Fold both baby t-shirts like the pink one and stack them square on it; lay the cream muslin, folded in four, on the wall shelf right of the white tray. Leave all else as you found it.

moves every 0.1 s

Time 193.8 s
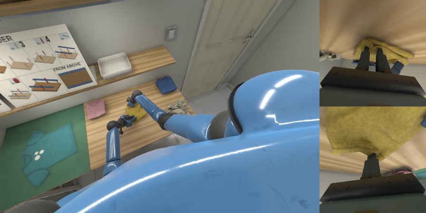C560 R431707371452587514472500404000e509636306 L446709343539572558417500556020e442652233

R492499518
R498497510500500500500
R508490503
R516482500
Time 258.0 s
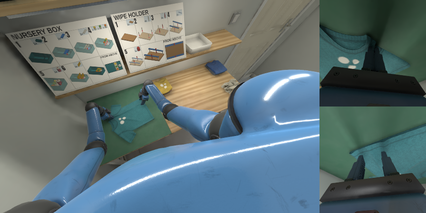C560 R457707380464593492531504405044e516633317 L397713343518598511447500585004e422638268

R499496501498517502500
R499496502499518502500
R499498501499518502500
R499498501498518502500
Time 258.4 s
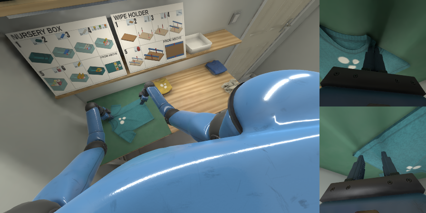C560 R457706381460591502501502400044e519637312 L397713343518598511447500585004e422638268

R500498502498517503500
R500499502499517503500
R499500502499518502500
R499501502499518501500
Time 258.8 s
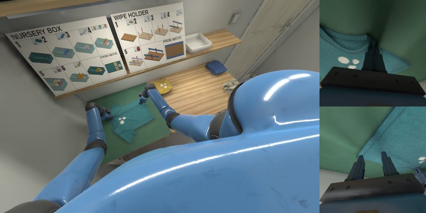C560 R457705382458590511474500404044e521641307 L397713343518598511447500585004e422638268

R499500502499518501500
R500500503499517501500
R500501504499517500500
R499502504499518500500
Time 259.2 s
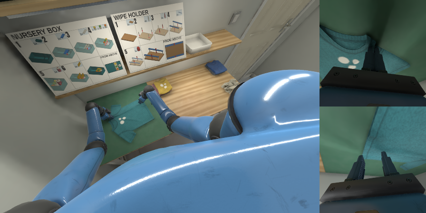C560 R457705383462590521448498414044e521642304 L397713343518598511447500585004e422638268

R499502504499518500500
R500502504499518500500
R500502504499518500500
R499502504499518500500
